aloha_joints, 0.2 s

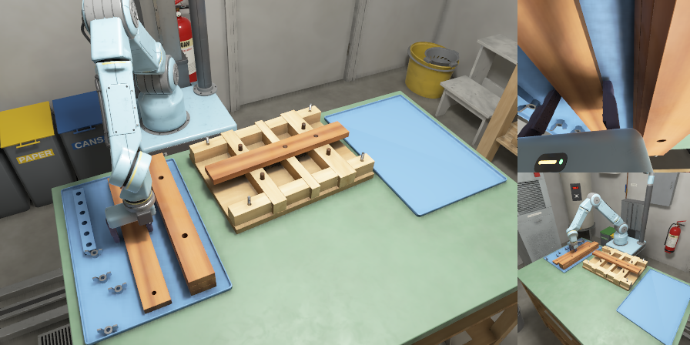R joints 25 37 9 104 -20 46 -24, 541 -166 22, 0 0 -100, 0 100 0, 68. Torso joints 487. Base. Camera 1234 -187 821, -66 30 -69, 41 91 0
[0.441, 0.646, 0.151, 1.813, -0.347, 0.805, -0.425, 0.94, 0.487, 0.000, 0.000, 0.000]

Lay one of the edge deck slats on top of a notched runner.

[0.441, 0.646, 0.151, 1.813, -0.347, 0.805, -0.425, 0.38, 0.487, 0.000, 0.000, 0.000]
